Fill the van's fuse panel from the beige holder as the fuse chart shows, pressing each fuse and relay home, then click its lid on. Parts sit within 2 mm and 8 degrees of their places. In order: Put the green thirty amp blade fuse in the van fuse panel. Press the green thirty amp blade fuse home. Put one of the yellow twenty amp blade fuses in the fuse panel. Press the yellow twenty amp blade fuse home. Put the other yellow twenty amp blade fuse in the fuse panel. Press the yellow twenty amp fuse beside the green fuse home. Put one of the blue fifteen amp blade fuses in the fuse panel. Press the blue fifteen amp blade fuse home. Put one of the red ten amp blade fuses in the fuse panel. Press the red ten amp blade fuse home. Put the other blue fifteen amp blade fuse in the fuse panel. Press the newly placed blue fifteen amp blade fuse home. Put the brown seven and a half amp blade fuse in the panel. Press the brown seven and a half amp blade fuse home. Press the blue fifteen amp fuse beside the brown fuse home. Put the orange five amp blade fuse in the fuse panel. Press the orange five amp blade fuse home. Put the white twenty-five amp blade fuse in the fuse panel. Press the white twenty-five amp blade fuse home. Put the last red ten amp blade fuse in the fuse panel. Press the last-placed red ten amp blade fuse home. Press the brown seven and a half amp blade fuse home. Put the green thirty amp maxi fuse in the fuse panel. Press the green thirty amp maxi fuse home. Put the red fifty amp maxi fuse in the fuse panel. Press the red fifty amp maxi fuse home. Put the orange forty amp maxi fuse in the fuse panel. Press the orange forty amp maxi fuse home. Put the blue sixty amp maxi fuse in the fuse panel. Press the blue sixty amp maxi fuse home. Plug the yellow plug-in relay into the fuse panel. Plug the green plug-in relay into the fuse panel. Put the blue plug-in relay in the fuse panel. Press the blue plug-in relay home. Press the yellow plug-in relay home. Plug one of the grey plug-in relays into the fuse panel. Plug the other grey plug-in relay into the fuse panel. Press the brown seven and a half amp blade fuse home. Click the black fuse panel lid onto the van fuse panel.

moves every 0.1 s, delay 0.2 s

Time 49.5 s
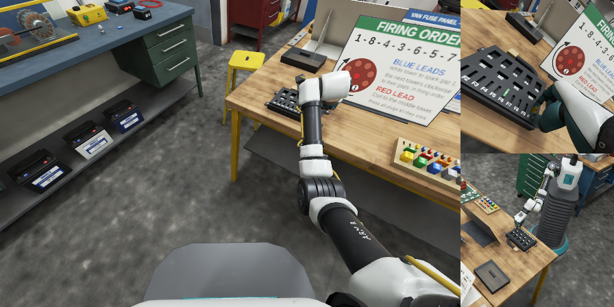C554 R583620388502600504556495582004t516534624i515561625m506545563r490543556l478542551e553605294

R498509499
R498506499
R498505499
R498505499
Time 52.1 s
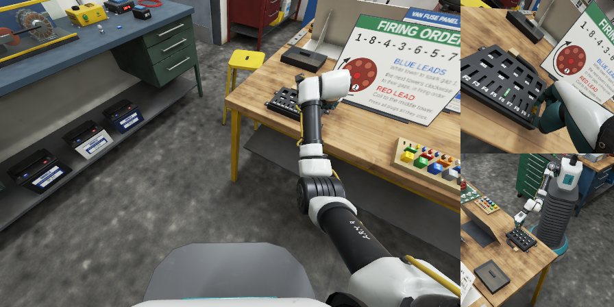C554 R582620387502600503556497583010t516531624i515566626m506545563r490543556l478542551e552605294

R499497499t499497501m500500503r500501505
R499495499t499500500m500500502r500499505l500500503
R499491500t500501500m500500502r500499505l500500502
R499488500501500499500m500501503r500500502
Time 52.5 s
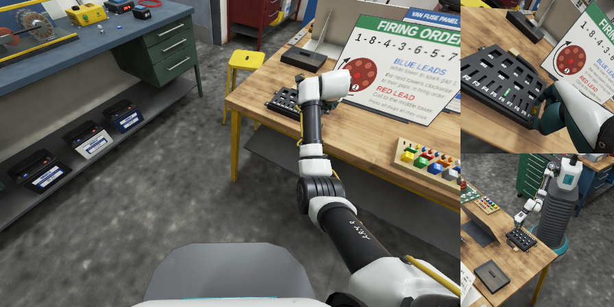C554 R582620387502600503556497583015t515525625i515568626m507544569r490541561l479539557e552605294

R499488500502500499500m500500502r500500501
R499491500m500500502l501500501
Rm500500502
hold
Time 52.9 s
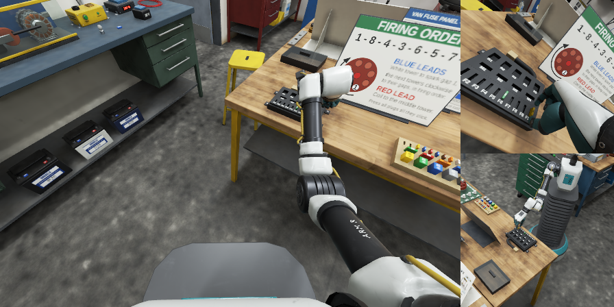C554 R582616387503600504556495583014t515526625i515567626m507544572r490541566l478539559e552604295

hold
Rt500505500i500494500
hold
Rt500505500i501493500
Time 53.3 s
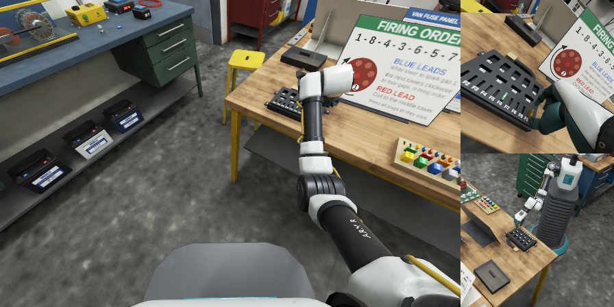C554 R582616388503600504556495582013t515527625i515566626m507544574r490540566l479539560e552603295

Rt500505500i501493500
Rt500505500
Rt500505500
Rt500504499i501495499
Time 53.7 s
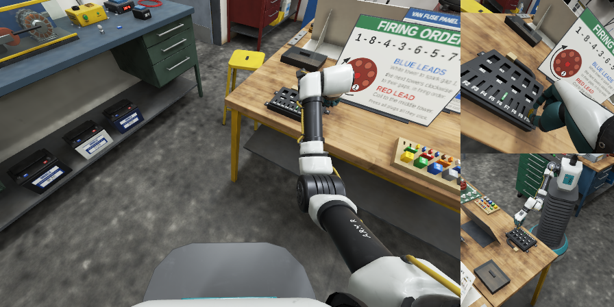C554 R582615388503600504556495582003t515533625i516558626m507544574r490540566l479539560e552603295

Rt501513495i502486494m500500498r500500498l500500498
Rt500501500i499500500m500500501r499500500l500499500
Ri499504501
Rr500500501l500500501
